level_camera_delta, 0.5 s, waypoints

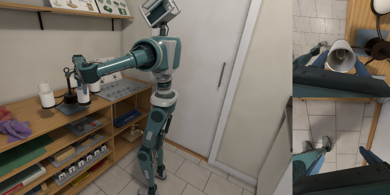R 184 939 1424, 0 100 0, 38 0 93, 110. L -416 414 1007, 1 100 1, -69 0 72, 75. Base. Camera 1421, 2 41 91, 100 -5 0

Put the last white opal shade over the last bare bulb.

R500500500 L502502502500500500491 B500500500
